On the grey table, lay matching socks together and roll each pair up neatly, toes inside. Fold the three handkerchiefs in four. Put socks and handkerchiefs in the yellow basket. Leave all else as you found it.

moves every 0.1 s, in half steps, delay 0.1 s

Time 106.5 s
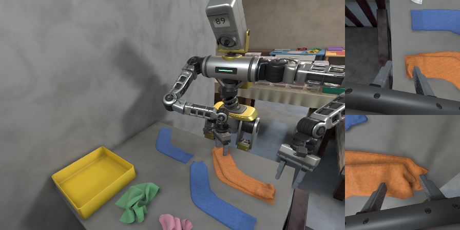C527 R556655433501600495477506597073e491589467 L593632356466591475441500581046e673555396

hold
R500500500500500500497
hold
R500500500500500500497
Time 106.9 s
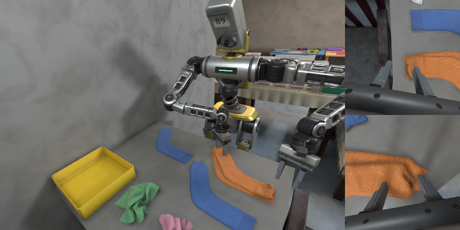C527 R556655433501600495477506597066e491589467 L593632356466591475441500581046e673555396

hold
R500500500500500500497
hold
R500500500500500500497
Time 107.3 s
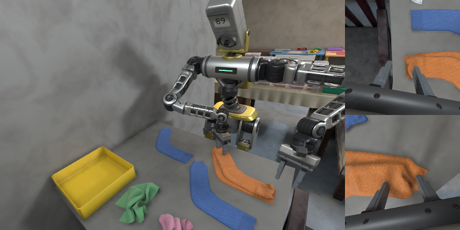C527 R556655433501600495477506597060e491589467 L593632356466591475441500581046e673555396

hold
R500500500500500500497
hold
R500500500500500500497
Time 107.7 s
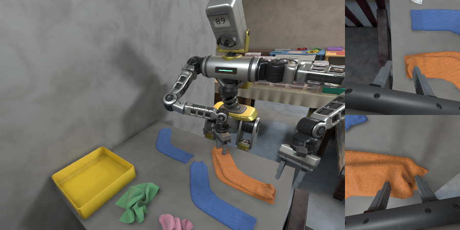C527 R556655433501600495477506597054e491589467 L593632356466591475441500581046e673555396

hold
R500500500500500500497
hold
R500500500500500500497
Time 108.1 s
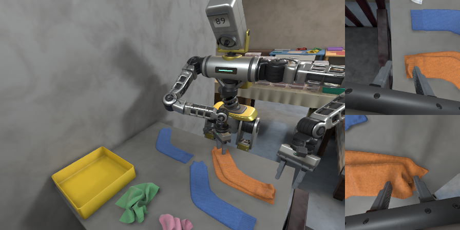C527 R556655433501600495477506597048e491589467 L593632356466591475441500581046e673555396

hold
R500500500500500500497
hold
R500500500500500500497
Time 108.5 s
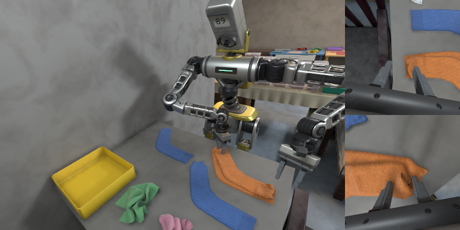C527 R556655433501600495477506597042e491589467 L593632356466591475441500581046e673555396

hold
R500500500500500500497
hold
R500500500500500500497
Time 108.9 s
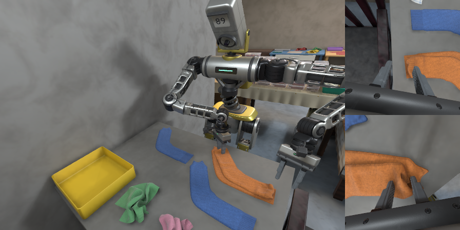C527 R556655433501600495477506597036e491589467 L593632356466591475441500581046e673555396

hold
R500500500500500500497
hold
R500500500500500500497
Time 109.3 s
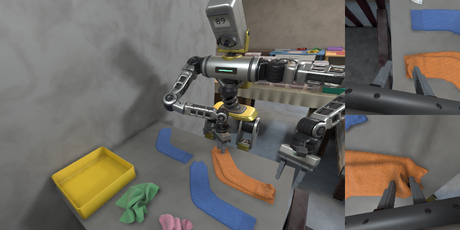C527 R556655433501600495477506597030e491589467 L593632356466591475441500581046e673555396

hold
R500500500500500500497
hold
R500500500500500500497
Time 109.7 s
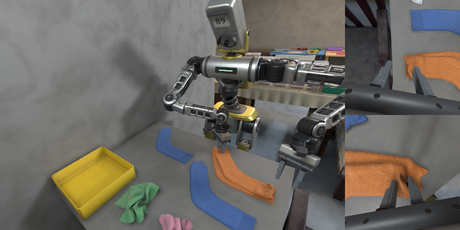C527 R556655433501600495477506597024e491589467 L593632356466591475441500581046e673555396

hold
R500500500500500500497
hold
R500500500500500500497
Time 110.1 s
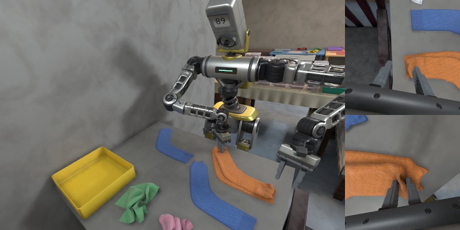C527 R556655433501600495477506597018e491589467 L593632356466591475441500581046e673555396

hold
R500500500500500500497
hold
R500500500500500500497
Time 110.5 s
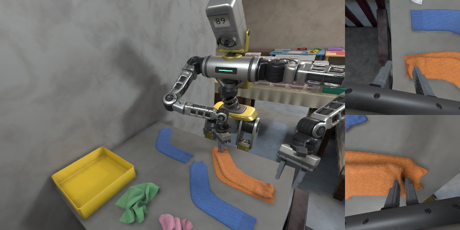C527 R556655433501600494477506597012e491589467 L593632356466591475441500581046e673555396

hold
R500500500500500500497
hold
hold
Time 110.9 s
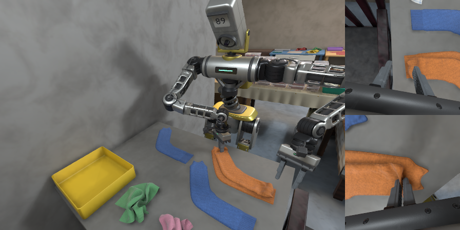C527 R556655433501600494477506597005e491589467 L593632356466591475441500581046e673555396

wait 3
R500494498502500500500
R500488496
R499478494504500500500
R499468494504500500500
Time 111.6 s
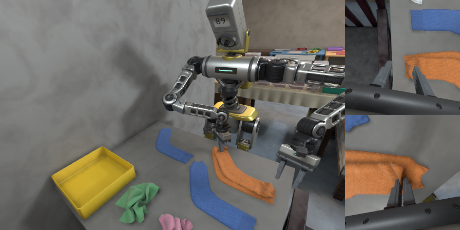C527 R556653433501600496477504597005e491589467 L593632356466591475441500581046e673555396

R499464492506500501500
R499464492506500503500
R501474494e501480486
R500484496502500500500
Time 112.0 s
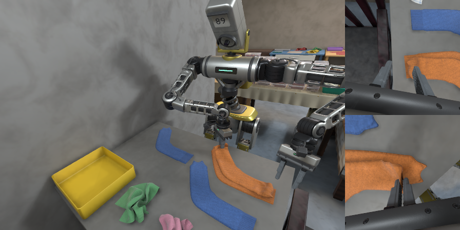C527 R556646431500600499477500597005e491586464 L593632356466591475441500581046e673555396

R500492498
hold
hold
hold
R499494494500498502500
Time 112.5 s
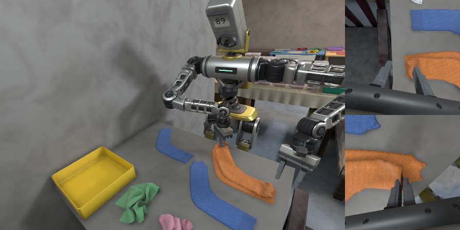C527 R556644431500600500477500597005e491584463 L593632356466591475441500581046e673555396

R497486486500494502500
R497474474498490504500
R493464465497488508500
R488462463497486510500
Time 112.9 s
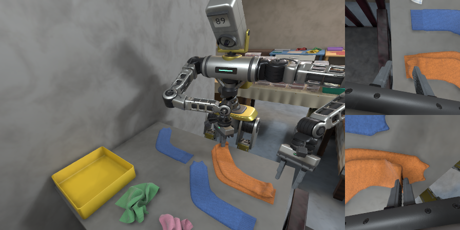C527 R555640427498600499472500596005e492581461 L593632356466591475441500581046e673555396

R482468462497486510500
R477474464497484508500
R473480465497480508500
R467484467495478508500
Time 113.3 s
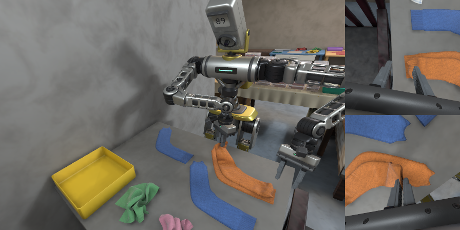C527 R551634419491600497462500592005e494575457 L593632356466591475441500581046e673555396

R461488468495476508500
R455490467495476508500
R453492471497478506500
R464496478498484504500e483480506
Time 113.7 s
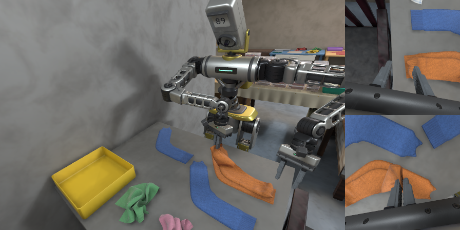C527 R544631413487599492448500585005e491571458 L593632356466591475441500581046e673555396

R475498487498490504500
hold
R496500498500498500500
hold
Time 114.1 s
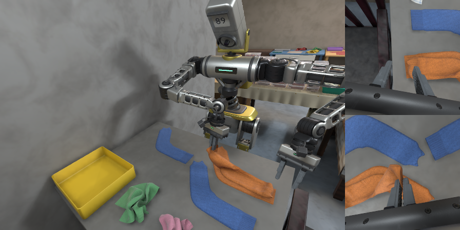C527 R538631410486598490441500581005e489568458 L593632356466591475441500581046e673555396

R500500500
hold
hold
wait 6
R496502498500498500500
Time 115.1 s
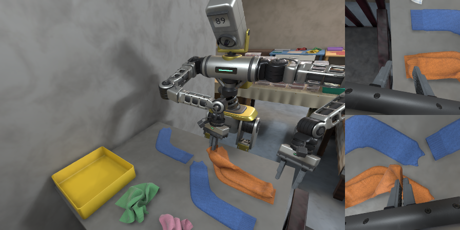C527 R538631409486598490441500580005e489568459 L593632356466591475441500581046e673555396

R492504495
R485506492500496500500
R479506490500494500500
R475508487500494500500
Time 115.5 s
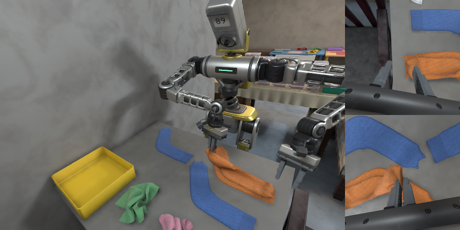C527 R536632408486598489439500579005e488568459 L593632356466591475441500581046e673555396

R475508486500494500500
R475508486500494500500
R477508488500494500500
R483506490500494500500
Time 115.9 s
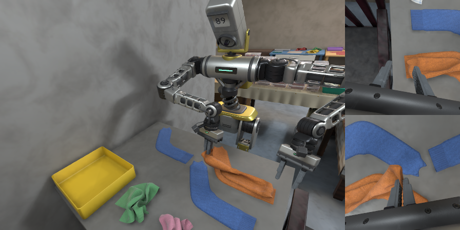C527 R530633405487599489435500576005e486569461 L593632356466591475441500581046e673555396

R488504495
R494502497
hold
hold
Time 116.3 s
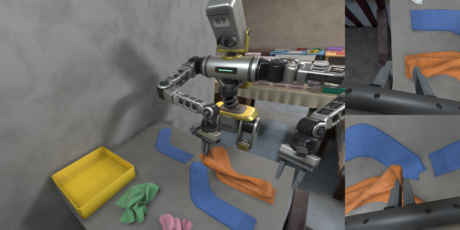C527 R528634404487599489434500575005e485569461 L593632356466591475441500581046e673555396

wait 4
R500498500
R498496502
R493492505
R489490507
R489488507
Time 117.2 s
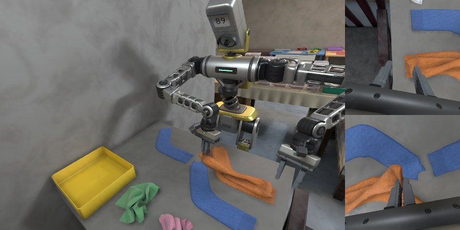C527 R527633405487599489434500575005e485568462 L593632356466591475441500581046e673555396

R491488507
R493490505
R494494503
hold
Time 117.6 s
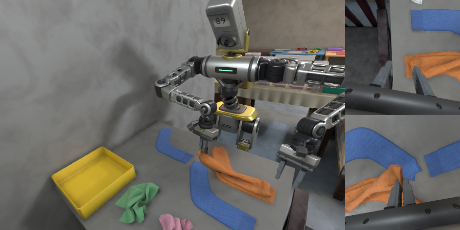C527 R526631406487599489434500575005e483567463 L593632356466591475441500581046e673555396

hold
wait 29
R506502503498502500500
R514504505500506500500
R523506512502510498500
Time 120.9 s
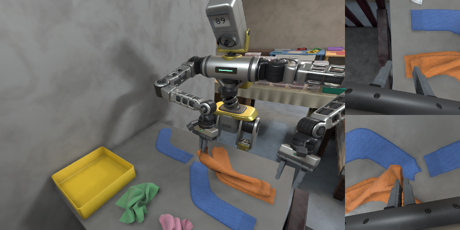C527 R526631406487598488434500575005e482567464 L593632356466591475441500581046e673555396

R533510515502514498500
R536512520500518498500
R536512522502518496500e513510491
R534512521502518496500
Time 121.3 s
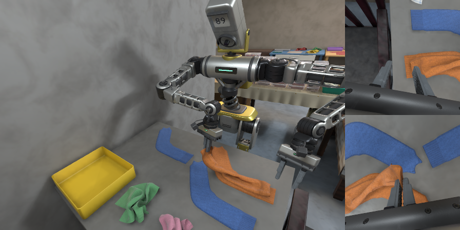C527 R532633410487599491442500582005e485570462 L593632356466591475441500581046e673555396

R532514521502518496500
R532516525502520496500
R530516525503520494500
R530516525503518494500
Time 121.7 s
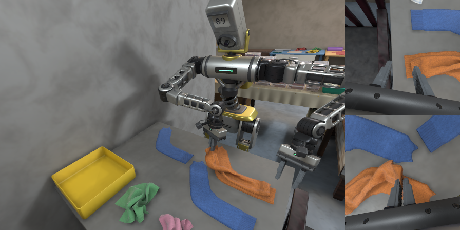C527 R538635414489599494453500588005e488573461 L593632356466591475441500581046e673555396

R530518525503518494500
R530520525500520496500
R530520525500520496500
R528522525503516494500
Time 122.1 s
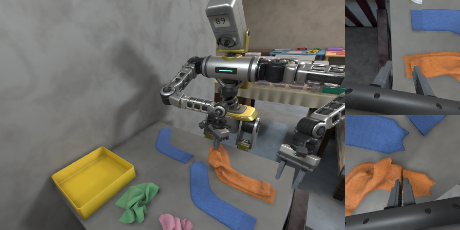C527 R545640420492600497468500595005e490578461 L593632356466591475441500581046e673555396

R524524522503514494500e508518505
R524526522501514494500e508518505
R524526520501514494500
R524530522501514494500
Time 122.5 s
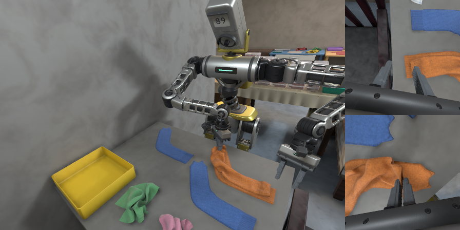C527 R551645425496600499479501598005e491582462 L593632356466591475441500581046e673555396

R522530520500512496500
R517524514500510496500
R509514507
hold
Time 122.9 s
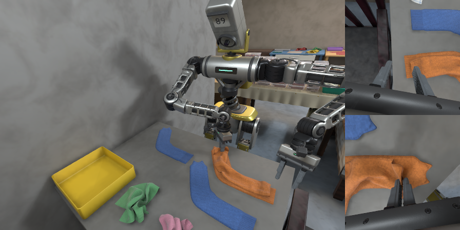C527 R556651429499600499487501599005e493587464 L593632356466591475441500581046e673555396

R500502502
hold
hold
R502500502500502500500
R501500506502504500500
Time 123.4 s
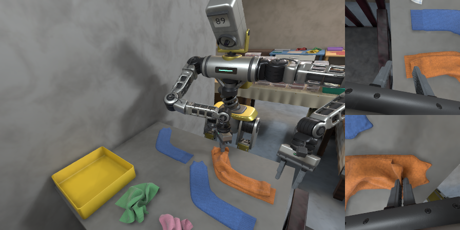C527 R556651430499600499488501599005e493588464 L593632356466591475441500581046e673555396

R503500510502504500500
R505502515500506500500
R506504519500506500500
R506502519500506498500
